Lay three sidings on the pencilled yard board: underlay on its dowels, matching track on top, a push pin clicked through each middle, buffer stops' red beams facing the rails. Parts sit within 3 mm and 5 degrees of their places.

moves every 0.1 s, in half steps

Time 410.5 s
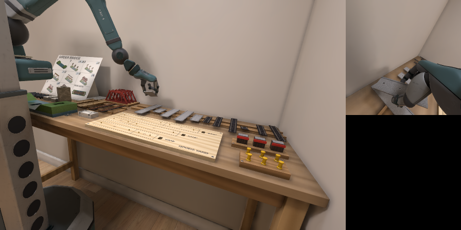C516 R475533465517594531598486490026t515516625i515569626m506545565e393414436

R548474497474478498500
R548474497474478498500
R548474497474478498500
R548474497474476498500
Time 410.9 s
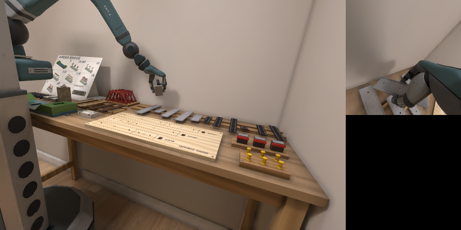C516 R485527463514598515598485508026t515516625i515569626m506545565e393414436

R547474495474476498500
R549476494474476498500
R549474494474476498500
R547476495475476500500
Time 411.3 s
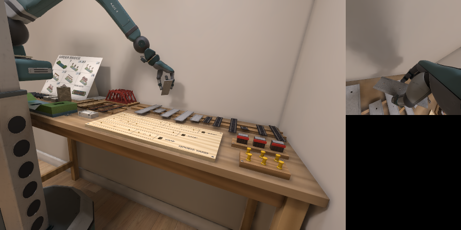C516 R495522462513599499595488528026t515516625i515569626m506545565e396417436

R540478494479480500500
R531484494484484500500
R517492498
hold
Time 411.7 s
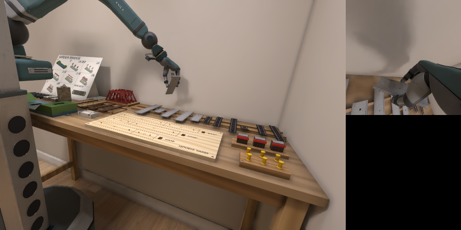C516 R501519460514598488591492540026t515516625i515569626m506545565e398419436

R500498500
hold
hold
B497500502
B491500505
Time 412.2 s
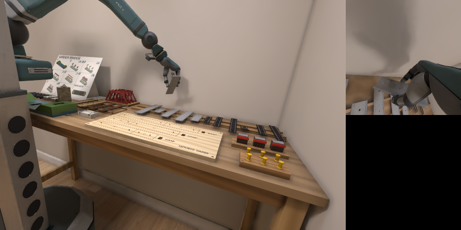C516 R501519461514598489591492540026t515516625i515569626m506545565e398419435

B483500508
B476500511
B470500514
B464500517
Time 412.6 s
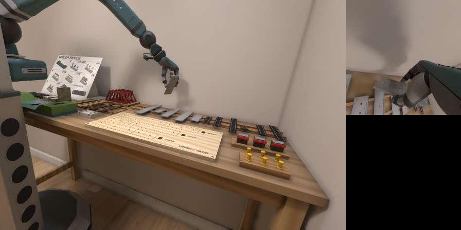C516 R499519457515598489590491543026t515516625i515569626m506545565e397419429

B458499520
B452499524
B446499526
R500500500 B441499528
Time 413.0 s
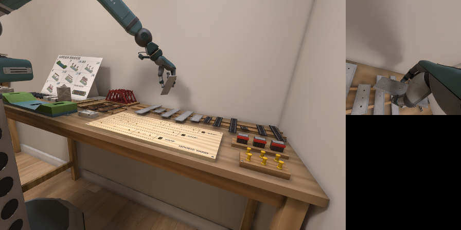C516 R495519448515598490587491549026t515516625i515569626m506545565e395419413

B437498532
R498500501 B434498534
B431498535
B428498536
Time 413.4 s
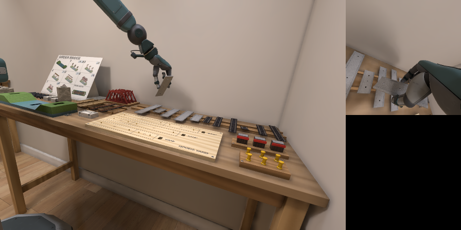C516 R490519436516598492582491557025t515516625i515569626m506545565e394419392

B426497538
B424497538
B423497538
B423497537
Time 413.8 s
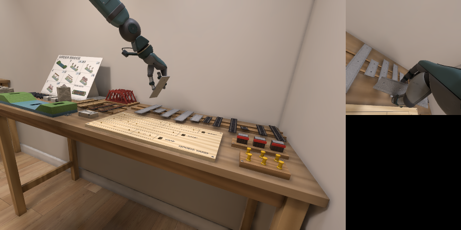C516 R486519422517598493575491566025t515516625i515569626m506545565e396419367

B424497538
B425497537
B427497536
B429498535
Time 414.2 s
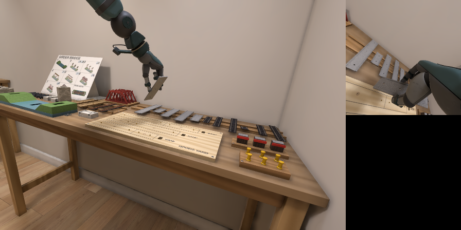C516 R484519407518598495567491574025t515516625i515569626m506545565e400419343

B432498533
B436498532
B440498531
B445498527
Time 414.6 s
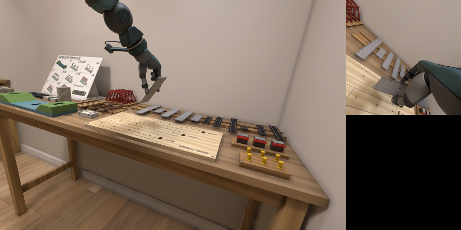C516 R483519394518598497560491580025t515516625i515569626m506545565e406419322

B450499524
B455499521
B461499519
B467499517
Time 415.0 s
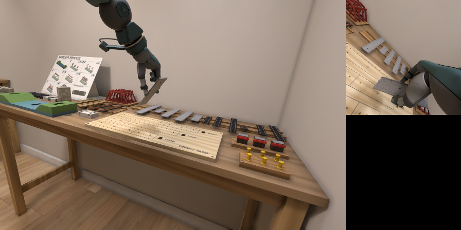C516 R484519385518598498555491583025t515516625i515569626m506545565e411419308

R502500500 B474499513
B481499509
B488499506
hold
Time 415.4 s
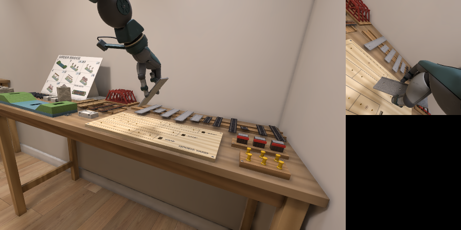C516 R485519380518598499552491585025t515516625i515569626m506545565e414419301

hold
hold
hold
hold
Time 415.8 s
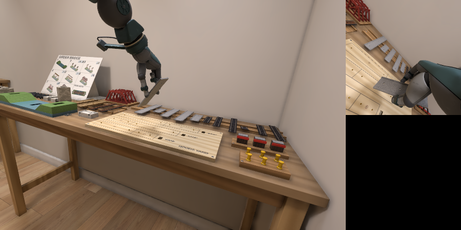C516 R485519380518598499552491585025t515516625i515569626m506545565e414419301

hold
hold
hold
hold
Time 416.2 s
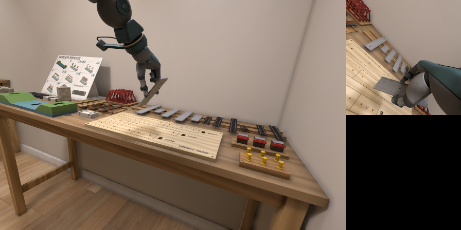C516 R484519381518598499552491585025t515516625i515569626m506545565e414419301

R516508516496496498500 B500500500
R535516530494492495500
R544524539493490495500
R546524539493490493500
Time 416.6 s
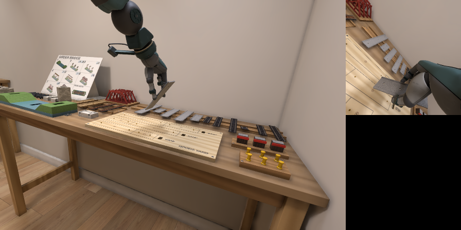C516 R491522387521598495547494588025t515516625i515569626m506545565e418426305

R549524544491488493500
R555526547491486493500
R548522540493490493500
R533516528494492495500
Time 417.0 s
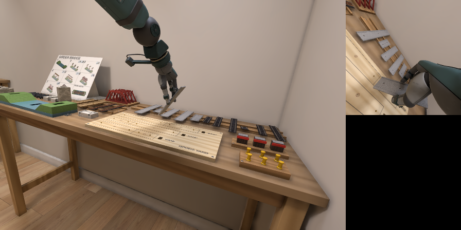C516 R502527395526596491540498592025t515516625i515569626m506545565e424441311

R517506514
R506502505500498498500
hold
hold
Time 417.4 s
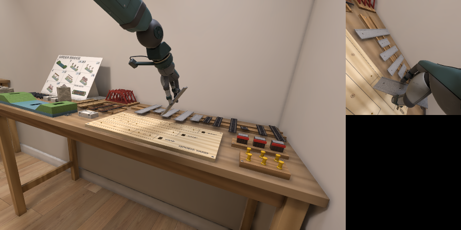C516 R503528396527596491539498592025t515516625i515569626m506545565e425445313

hold
hold
hold
R507518511
R512536519
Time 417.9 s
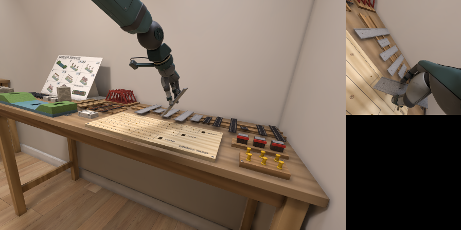C516 R504530397527596491539498592025t515516625i515569626m506545565e426446313

R514550522500500502500
R514548516
R518546504498500498500
R525542493498498496500
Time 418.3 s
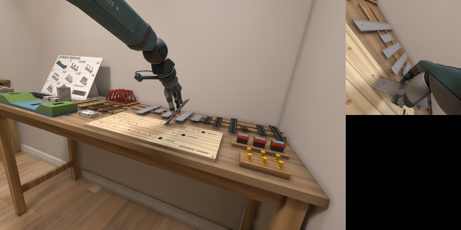C516 R507540400527596490538499592025t515516625i515569626m506545565e428459316

R525542489
R521540490498500496500
R515532496
R508522497
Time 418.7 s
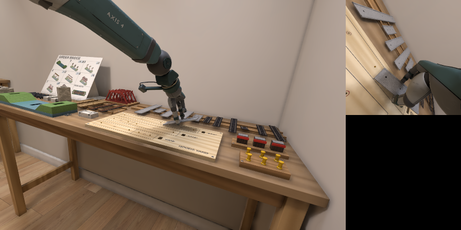C516 R511547398529595489538499593025t515516625i515569626m506545565e430467316

R504516496500500498500
R504510498
R502506498
hold
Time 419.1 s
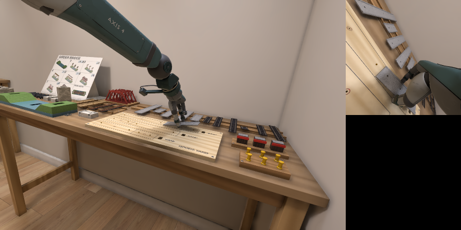C516 R512549398529595489538499593025t515516625i515569626m506545565e431469315

hold
hold
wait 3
R500504500
R500508500
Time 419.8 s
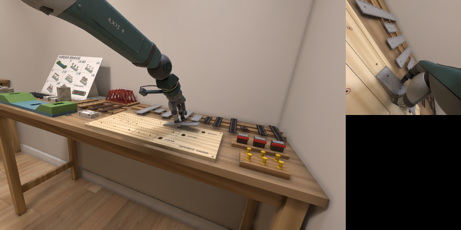C516 R512550398529595489538499593025t515516625i515569626m506545565e431469315

R500508500
R500506500
hold
Rt500506499i501495499
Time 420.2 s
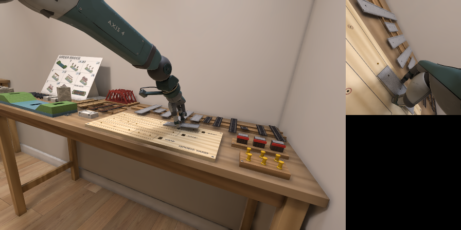C516 R512551398529595490538499593025t515516625i515569626m506545565e431471316

Rt500502500i500498500
Rt500499500i500501500
Rt500496500i500503500
Rt500495500i500505500
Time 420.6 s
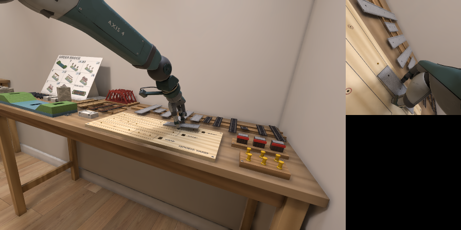C516 R512551398529595489538499593028t515515625i515571626m506545565e431471316

Rt500494500i500510500m500499504
Rt501495500i500507500m500499505
Rm500499507
Rm500500505
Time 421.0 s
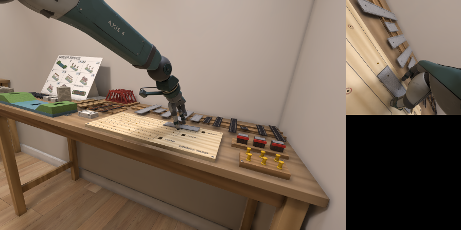C516 R512551398529595489538499593036t515510625i515579626m506543571e431471316

Rt501498499
Rt501499499m500500502
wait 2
R500500500t500501500
R500502500t500507501i500494500
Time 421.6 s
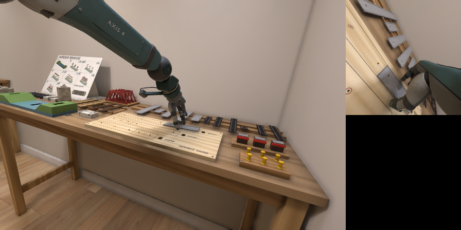C516 R512551398529595489538499593037t515509624i515579626m506543574e431471316

hold
Ri500494499
Rt500505500i500501499
hold
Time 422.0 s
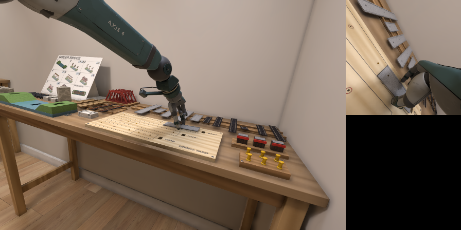C516 R512551397529595489538499593030t515514625i515574625m506543574e431471315

Rt500504500
Rt501505500
hold
Rt501506500
hold
Rt501505500
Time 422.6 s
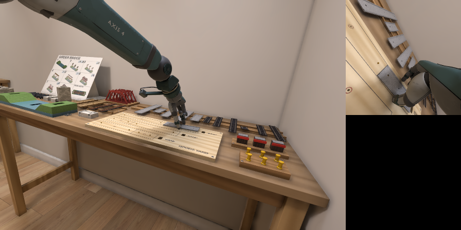C516 R512551397529595489538499593027t515518625i515576625m506543574e431471315

Rt501506500
hold
Rt501506499
Rt501506499
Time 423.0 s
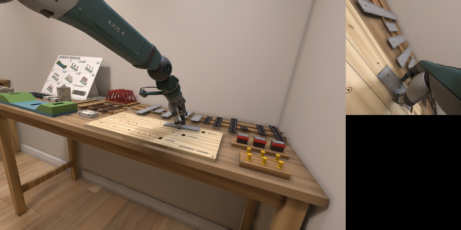C516 R512551397529595489538499593024t515521625i515576625m506543574e431471315

hold
hold
Rt501504500
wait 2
Rt501502499i500497500
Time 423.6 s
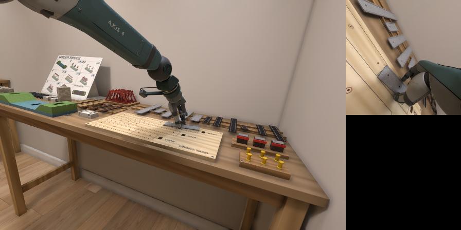C516 R512551397529595489538499593021t515524624i515577625m506543574e431471315

Rt501504499i500495500m500500497
hold
R498502500t501505500m500500497
R498502498t501505499i500496499m500500497
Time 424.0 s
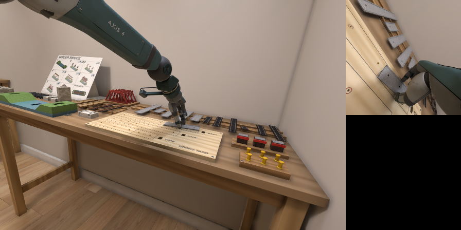C516 R512551397529595489538499593019t514524624i515574625m506544571e431470315

R498502498500502500500m500500497
Rm500500498
Rt501501500i501499500m500500501
R500502500500500500500t500498500i500501500m500500502
Rt500496500i500503500
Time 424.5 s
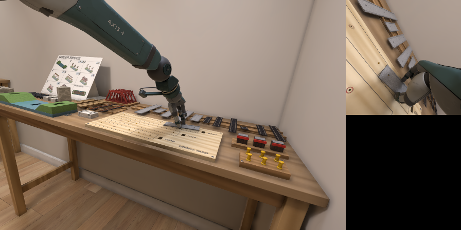C516 R512551397529595489538499592020t514525624i515576625m506544570e431470315

Rt500494500i500505500
Rt501489501i500506501m500500502
Rt502488501i501504501m500500503
Rt502488501i500499500
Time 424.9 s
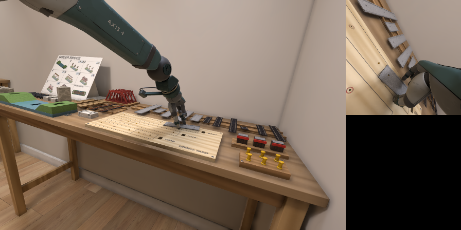C516 R512551397529595489538499592031t514517624i515582626m506543573e431470315

Rt502490501m500500502
Rt503492500
R500502500t503494500i500499500
Rt503496500
Rt503498500
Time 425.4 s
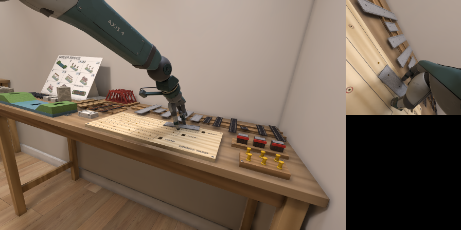C516 R512551397529595489538499592035t514511624i515579625m506543574e431470315

Rt503499500
R498500500t503500500
R498500498t503501500
R498500496
R499500494t503502501
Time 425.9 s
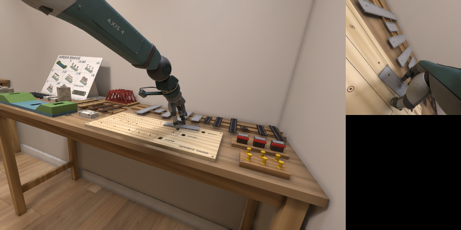C516 R512551397529595489538499592034t516512624i515579625m506543574e431469315

R497500494t502502501
R497500494
R496502496t501501500
R498502496500502500500
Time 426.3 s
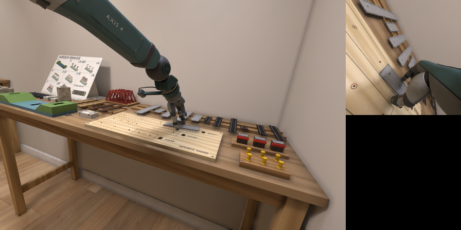C516 R511550396529595489538499592031t516515625i515579625m506543574e431466315

R498502496
R498502496
Rt500498500
Ri501499500
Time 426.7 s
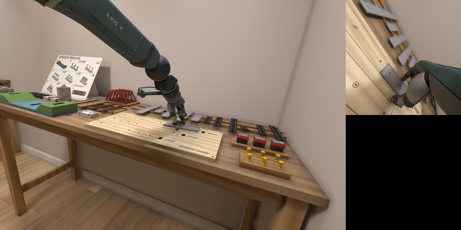C516 R511550395529595489539499592031t516516625i515580625m506543574e431465315

R498502500500500500500
Rt499498500i500498500
Ri500498500
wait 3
R500500498
R498500498i501498500
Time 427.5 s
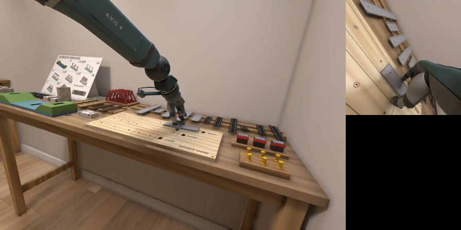C516 R511551395529595489539499592031t515515624i515579625m506543574e431465315

R498500498i501497500
Ri500499500
Rt500499500
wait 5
R500488500
R500472500t500501500
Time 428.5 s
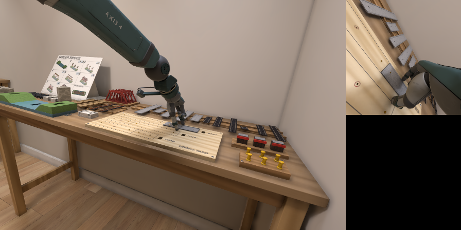C516 R511550394529595489539499592032t515514624i515578625m506543574e431464315

R489458495504506502500
R474456483507512507500i500501500
R455462469513518512500
R440474457517524514500
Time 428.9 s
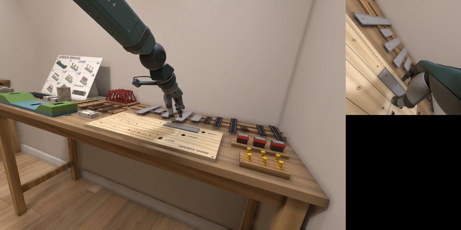C516 R506542391524597492546496589031t515515624i515579625m506543574e428450312

R433484450520528516500
R433486448520528516500
R433490448518526518500
R433490448518526518500
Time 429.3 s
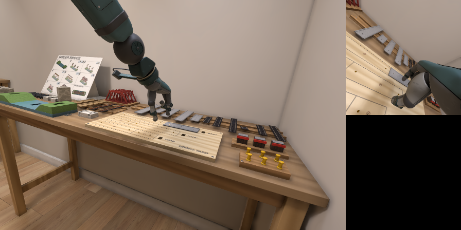C516 R491539381513599503563489577031t515515624i515579625m506543574e422433307

R433490448518526518500
R436490446518526518500
R438490447518526518500
R438490447520526518500
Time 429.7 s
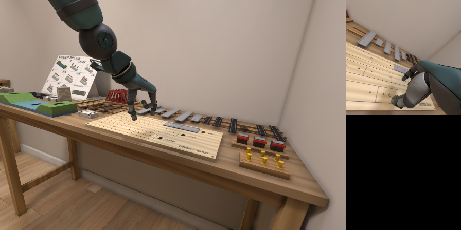C516 R478536371502599516578488562031t515515624i515579625m506543574e417421301

R436490446520526516500
R436490446520526518500
R438490445518526518500
R442490447518524518500
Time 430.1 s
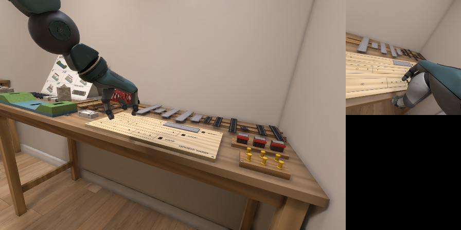C516 R464534360495595531589490544031t515515624i515579625m506543574e411413295

R449492454517522514500
R460496465513516512500
R478498481505508507500
hold
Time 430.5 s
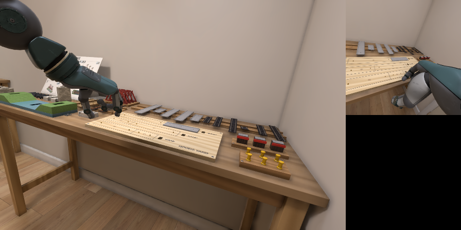C516 R456533353492591540594494533031t515515624i515579625m506543574e407409292

R500500500
R500500500500500500500
R500500500
hold
B503500498
B509500495
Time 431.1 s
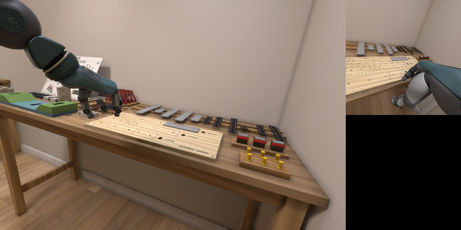C516 R456533353492591540594494533031t515515624i515579625m506543574e407409292

B517500491
B524500488
B531500485
B537499481
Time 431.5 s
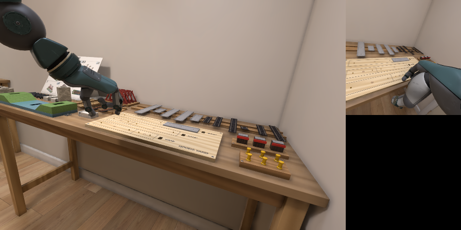C516 R454533358493591540595494530031t515515624i515579625m506543574e404409299

B543499477
B549499475
B554499474
B559498471
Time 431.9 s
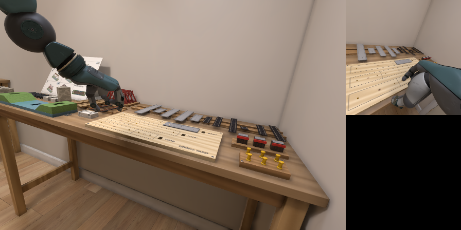C516 R453533370496591541597494523031t515515624i515579625m506543574e398409314

B563498468
R502500500 B567498467
B570498466
B573498464
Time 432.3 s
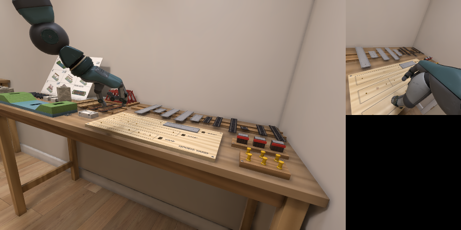C516 R451533386500591541599494514031t515515624i515579625m506543574e391409335

B575497462
B576497461
B576497462
B577497463
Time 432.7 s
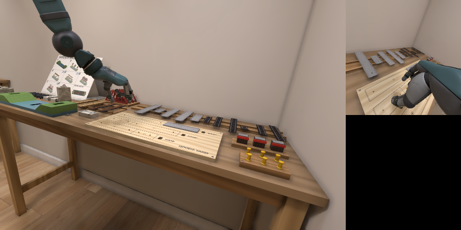C516 R451533404504591541600494502031t515515624i515579625m506543574e386409361

B576497462
B575497464
B573497465
B570498466
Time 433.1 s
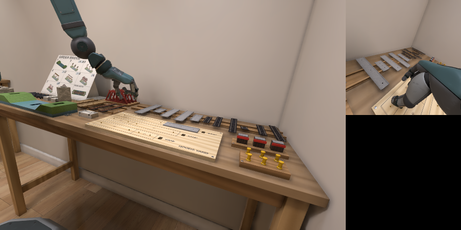C516 R454533423509591540599494491031t515515624i515579625m506543574e384409387

B566498468
B562498469
B558498470
B553498474
